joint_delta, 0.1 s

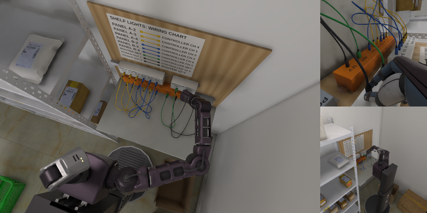R joints 72 63 -62 83 -75 59 80, 589 -298 1070, 69 -7 -72, -7 98 -17, 0, tips 12 30 105, 15 48 106, 6 38 53, -9 36 47, -19 35 43. Torso joints 708. Base. Camera 169 -266 1977, 31 10 -94, 33 -95 1

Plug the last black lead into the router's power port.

R505477505459517523455501t502524490i502477489m500500501r500500500l500500500 B500500500
